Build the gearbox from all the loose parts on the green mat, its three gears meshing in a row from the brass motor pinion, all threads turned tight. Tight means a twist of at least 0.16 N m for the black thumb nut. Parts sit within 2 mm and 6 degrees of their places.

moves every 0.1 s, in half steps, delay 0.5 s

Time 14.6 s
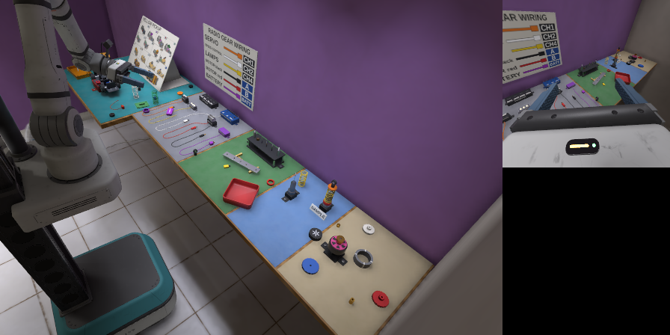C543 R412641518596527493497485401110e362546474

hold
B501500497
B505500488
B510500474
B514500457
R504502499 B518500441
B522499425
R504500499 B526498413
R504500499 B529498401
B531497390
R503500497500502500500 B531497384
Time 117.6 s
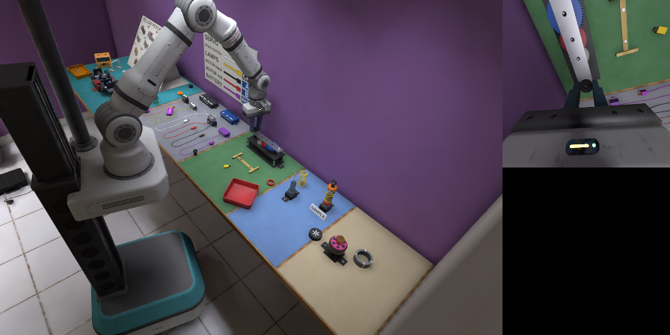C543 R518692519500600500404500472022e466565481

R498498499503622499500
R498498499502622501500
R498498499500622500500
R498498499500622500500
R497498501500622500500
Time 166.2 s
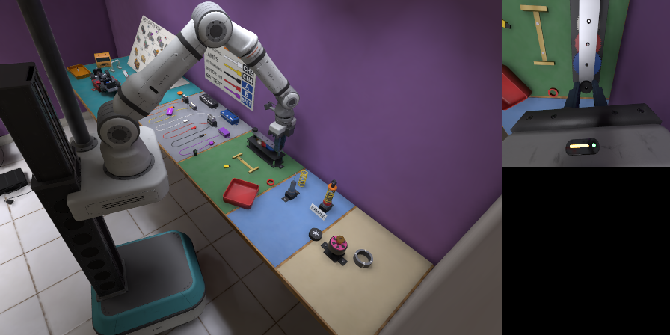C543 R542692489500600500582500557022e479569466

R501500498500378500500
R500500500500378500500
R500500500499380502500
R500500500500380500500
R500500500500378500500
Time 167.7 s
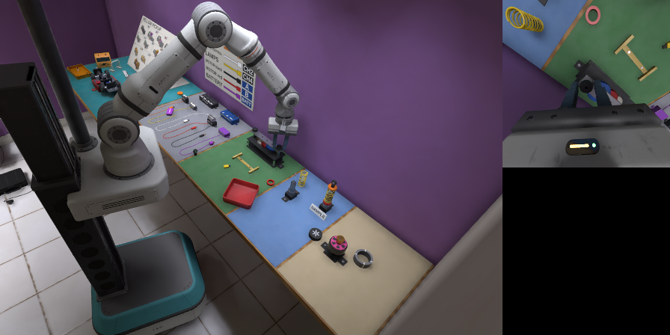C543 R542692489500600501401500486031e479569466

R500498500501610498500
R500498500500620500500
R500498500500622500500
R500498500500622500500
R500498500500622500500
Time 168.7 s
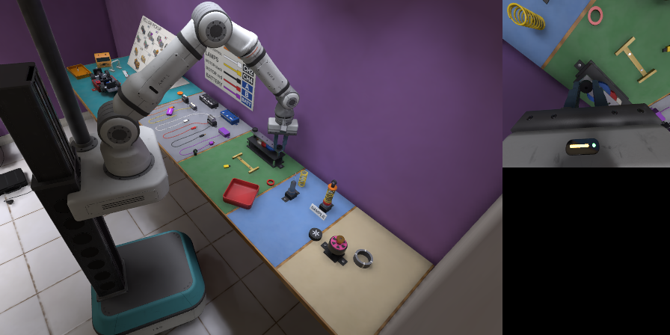C543 R542692489500600500403500523023e479569466

R497498501500620500500
R497498501500620500500
R497498501500622500500
R497498501500622500500
R499498502500622500500
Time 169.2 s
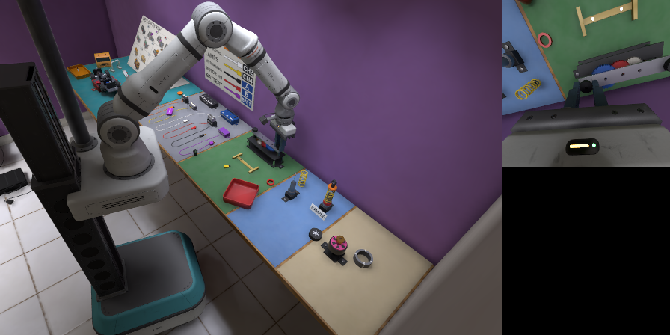C543 R542692489500600500472500596023e479569466

R499498502500614500500
R499498502500574500500
R499498502500530500500
hold
R499498502500500500500
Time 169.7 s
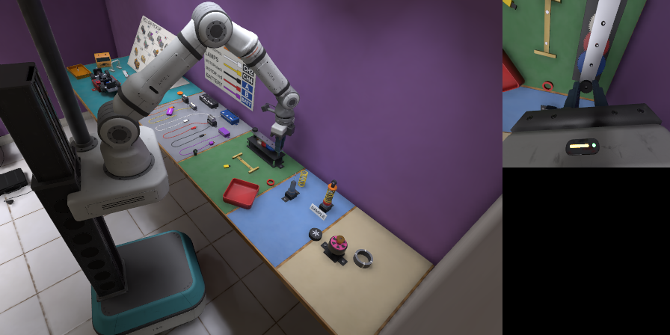C543 R542692489500600500569500573023e479569466

hold
R499498502500474500510
R499498502500430500508
R499498502500394500500
R498500499500380500500
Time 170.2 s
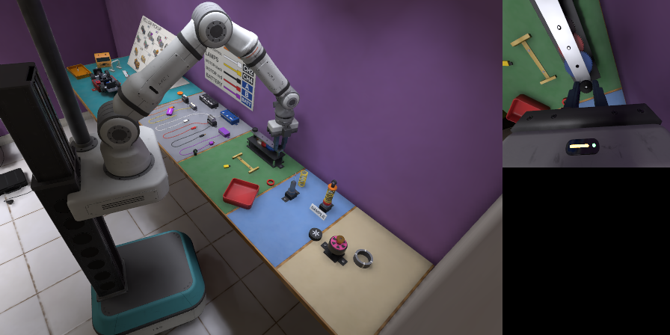C543 R542692489500600500593500536023e479569466

R498500499500378500500
R500500500500378500500
R500500500500378500500
R500500500500380500500
R498500499500380500500
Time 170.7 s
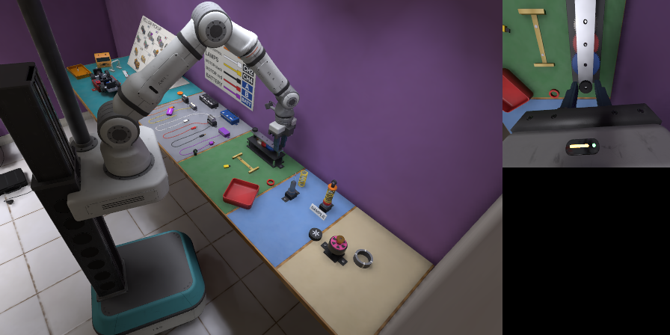C543 R542692489500600500556500583031e479569466

R500498500500378500500
R500498500500378500500
R500500500500378500500
R498500499498380499500
R500500500498380499500
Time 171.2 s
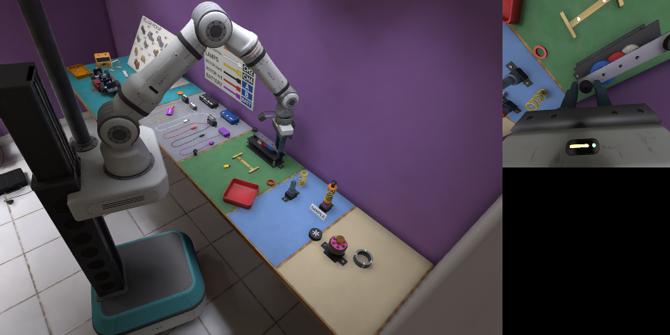C543 R542692489500600501456499590031e479569466

R500498500500380500500
R500500500500378500500
R500500500500378500500
R500500500500378500500
R500500500500430500488
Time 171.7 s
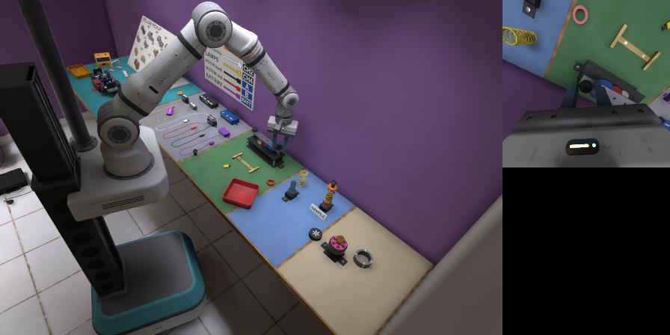C543 R542692489500600500400500507031e479569466

R498500499500518500500
R498498499500590500500
R500498500500618500500
R500498500500622500500
R500498500500622500500
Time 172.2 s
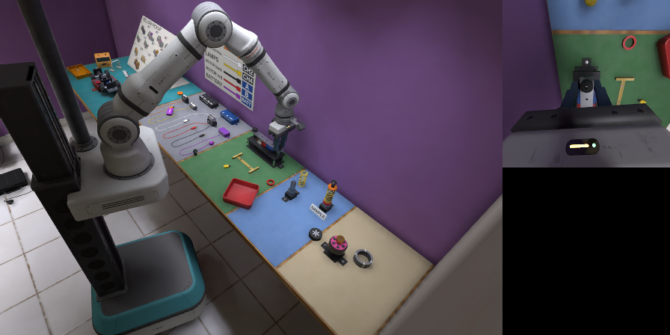C543 R542692489500600500436500423031e479569466

R500498500500620500500
R498498499500620500500
R498498499500622500500
R498498499500622500500
R498498499500622500500
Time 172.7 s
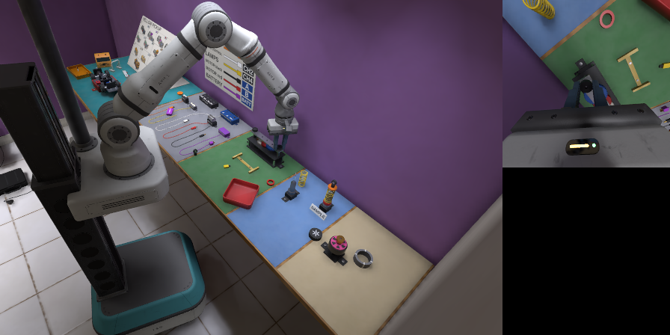C543 R542692489500600500400500503022e479569466

R498498499500620500500
R498498499500620500500
R497498501500622500500
R497498501500622500500
R497498501500622500500
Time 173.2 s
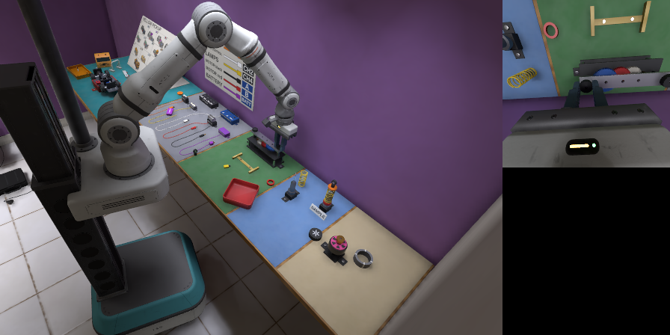C543 R543692489500600500453500588022e479569466

R497498501502620501500
R497498501502620501500
R497498503500572500510
R497498503500484500508
R499498504500410500500
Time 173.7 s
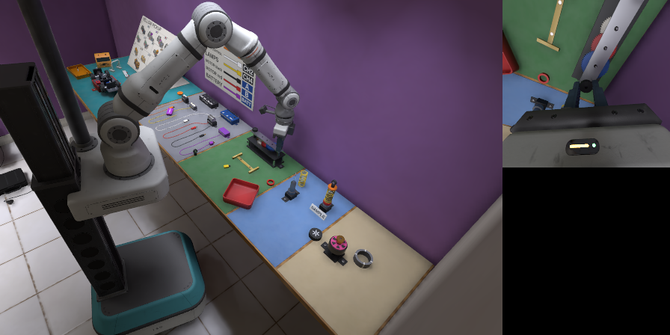C543 R543692489500600500553500585022e479569466

R500498500500382500500
R501500498500378500500
R498500499500378500500
R500500500500378500500
R500498500500378500500
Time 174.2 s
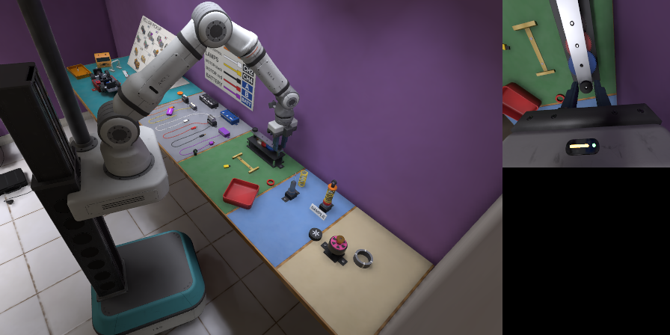C543 R542692489500600500572500569030e479569466

R500500500500380500500
R498500499500380500500
R500500500500378500500
R500498500500378500500
R500498500500380500500
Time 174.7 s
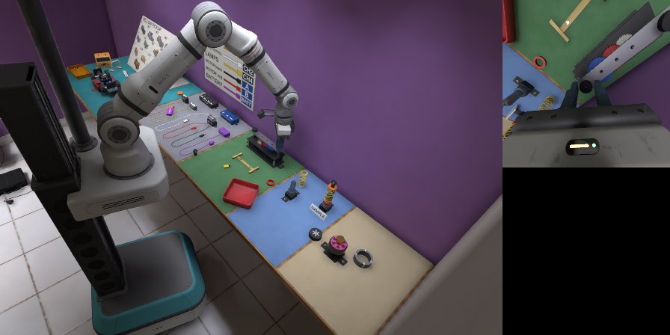C543 R542692489500600501475500597030e479569466

R500500500498380499500
R500500500498378499500
R500500500500378500500
R500498500500378500500
R500500500500380500500
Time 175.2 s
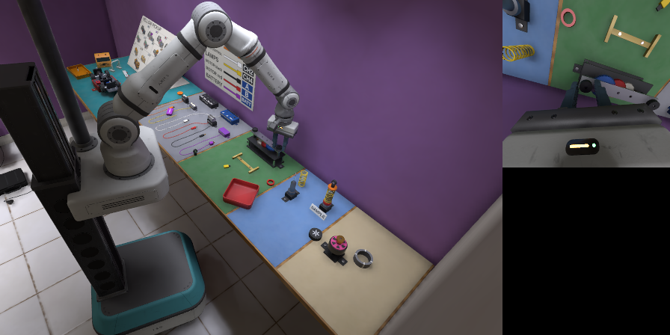C543 R542692489500600501404500527030e479569466

R500500500500404500500
R498500499500448500500
hold
hold
hold
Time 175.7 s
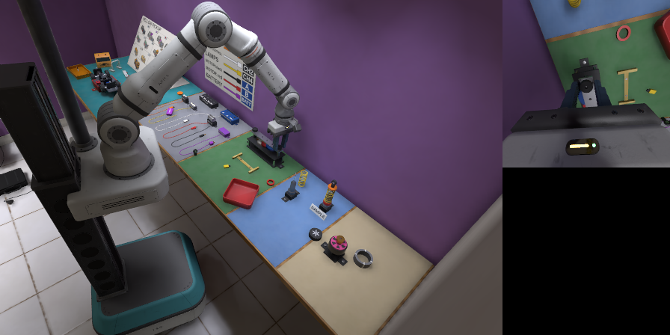C543 R542692489500600500435500424030e479569466

R500500500500548500488
R500500500500594500500
R500500500500620500500
R500500500500620500500
R500500500500620500500
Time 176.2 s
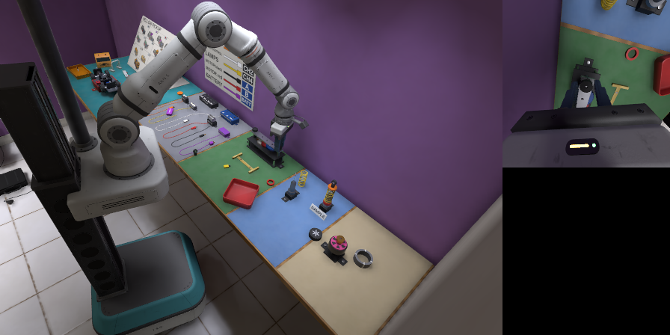C543 R542692489500600500446500416030e479569466

R500500500500620500500
R500500500500622500500
R498498499500622500500
R498498499500622500500
R498498499500620500500
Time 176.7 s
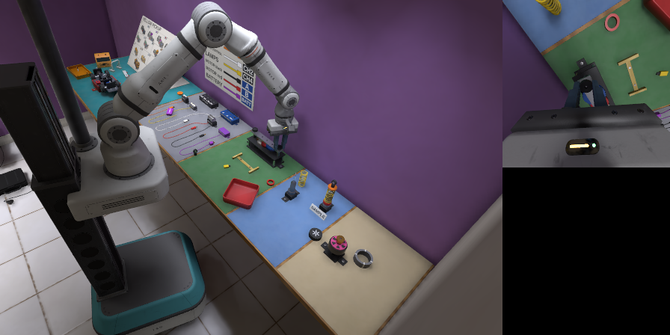C543 R542692489500600500400500503022e479569466

R498498499500620500500
R498498499500622500500
R497498501500622500500
R497498501500622500500
R497498501500620500500
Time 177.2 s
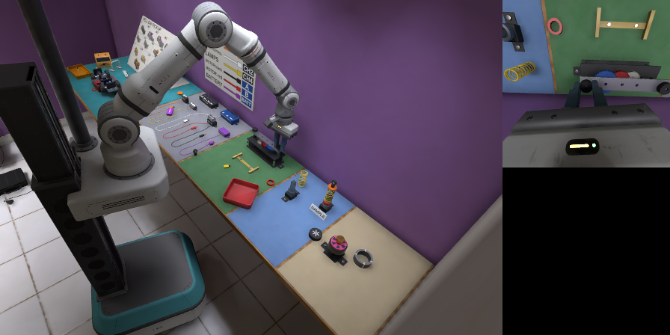C543 R542692489500600500443500582022e479569466

R497498501500622500500
R497498501500622500500
R497498501500606500510
R499498502500528500500
R499498502500442500500
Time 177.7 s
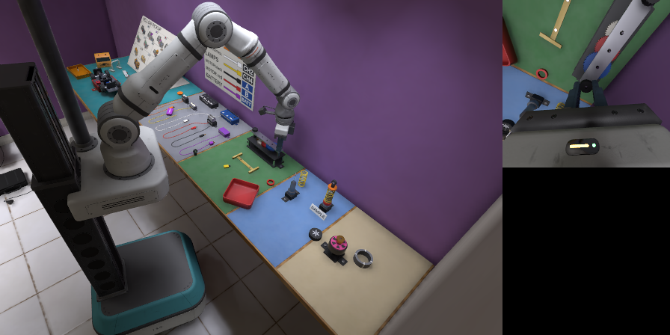C543 R542692489500600500543500590022e479569466

R499500502501390498500
R500500500500380500500
R498498499500378500500
R500500500500378500500
R500500500500378500500
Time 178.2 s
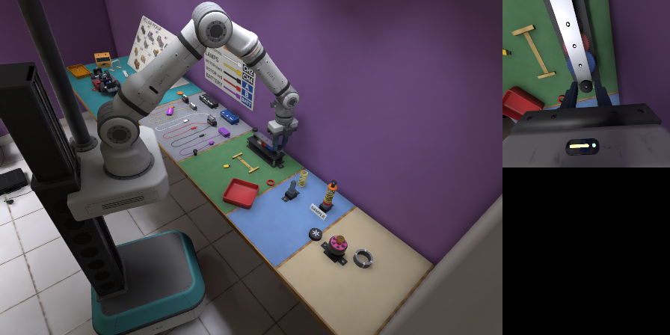C543 R542692489500600500579500562032e479569466

R500500500500380500500
R500500500500380500500
R498500499500378500500
R500498500500378500500
R500498500500378500500
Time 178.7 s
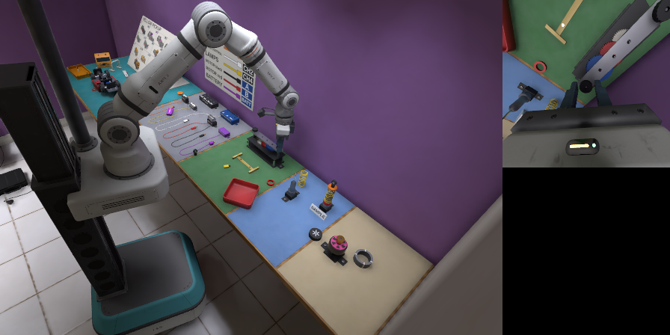C543 R542692489500600500486500599032e479569466

R500500500500380500500
R498500499500380500500
R500500500500380500500
R500498500500378500500
R500500500500378500500
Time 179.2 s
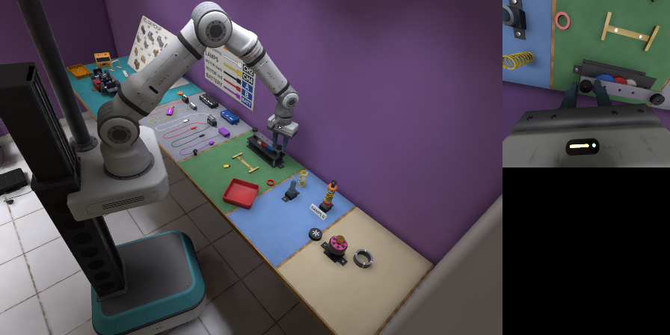C543 R542692489500600501407500537032e479569466

R500500500500394500487
R500500500500472500500
R500500500500558500500
R500498500500610500500
R500498500500622500500
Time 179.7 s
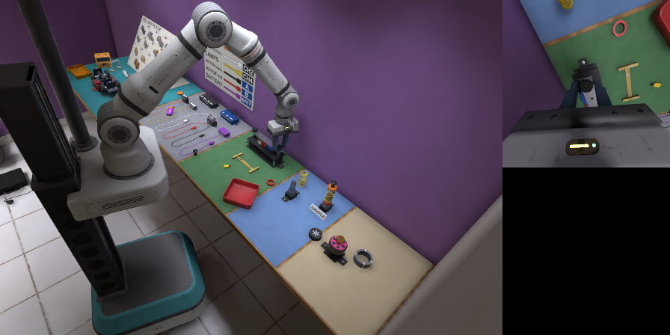C543 R542692489499600501422500438032e479569466

R500498500498622499500
R500498500498620499500
R500498500500620500500
R500498500500622500500
R500498500500622500500
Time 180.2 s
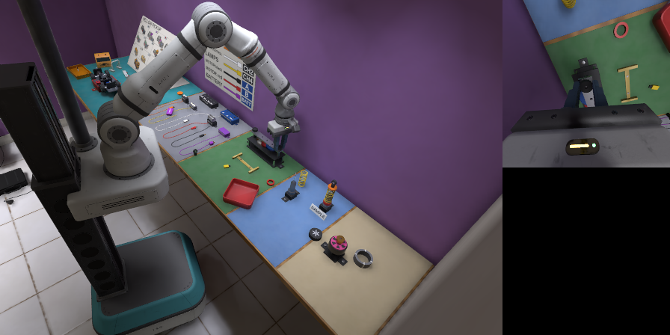C543 R542692489500600501404500472023e479569466

R498498499500622500500
R498498499501622498500
R498498499500620500500
R497498501500620500500
R497498501500622500500
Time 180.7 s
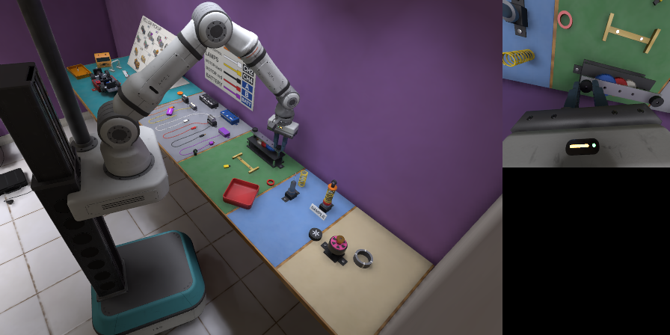C543 R542692489500600500428500569023e479569466

R497498501500622500500
R497498501500620500500
R497498501500620500500
R497498501500614500500
R499498502502576501500
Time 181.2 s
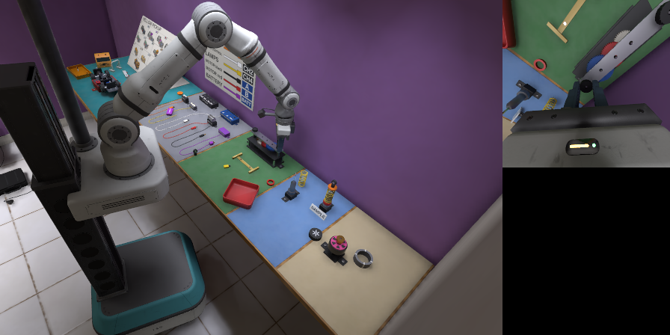C543 R542692489500600500524500597023e479569466

hold
R499498502500506500500
hold
hold
hold
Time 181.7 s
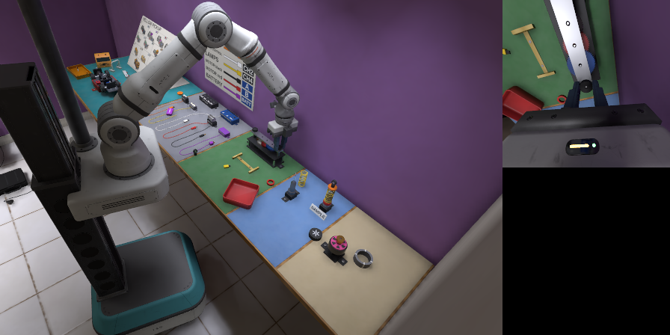C543 R542692489500600500592500539023e479569466

R499498502500452500510
R499498502500406500508
R499498502502378501500
R499498502502376501500
R497498501500376500500
R497498501500378500500
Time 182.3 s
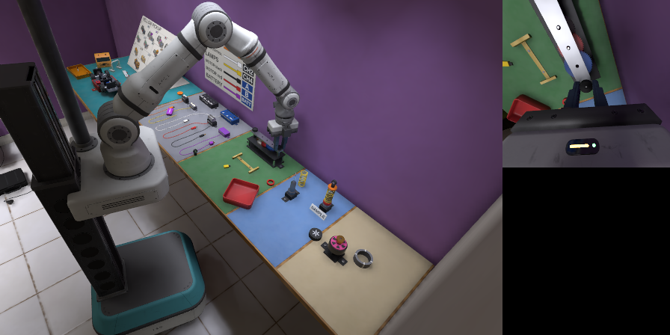C543 R542692489500600500593500537023e479569466

R500500500500380500500
R500500500500380500500
R500500500500378500500
R500500500500378500500
R500500500500378500500
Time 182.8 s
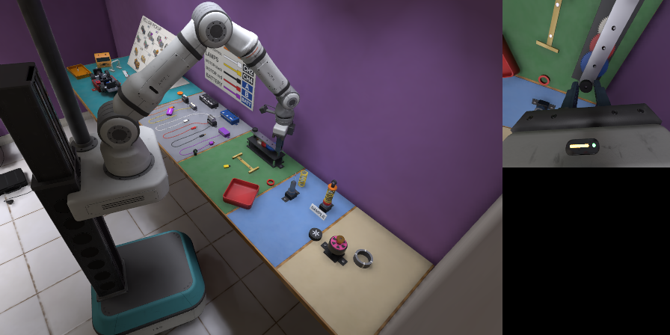C543 R542692489500600500506500600031e479569466

R500500500500380500500
R498498499500380500500
R500498500500380500500
R500500500500378500500
R500500500500378500500
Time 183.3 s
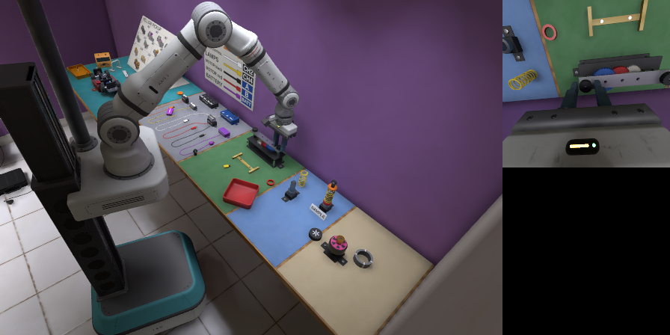C543 R542692489500600501423500564031e479569466

R498500499500378500500
R500498500500394500488
R500500500500472500500
R500500500500558500500
R500500500501610498500
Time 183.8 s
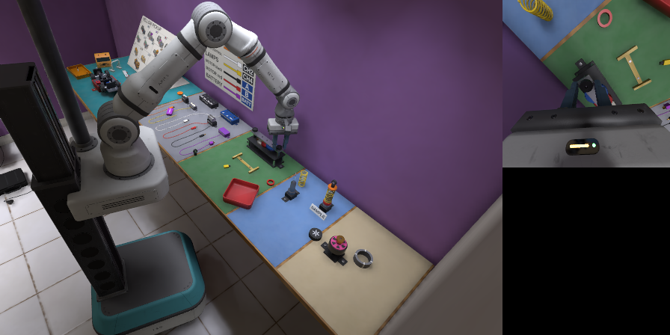C543 R542692489500600501406500465031e479569466

R500500500500622500500
R500500500500622500500
R500500500500622500500
R500500500500620500500
R500500500500620500500
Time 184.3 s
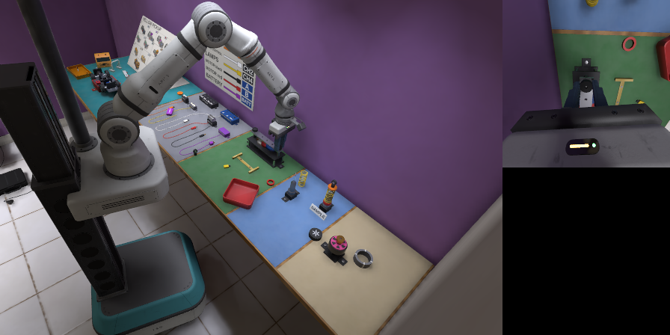C543 R542692489500600500418500443022e479569466

R498500499500622500500
R498500499500622500500
R498500499500622500500
R498500499500620500500
R497500501500622500500
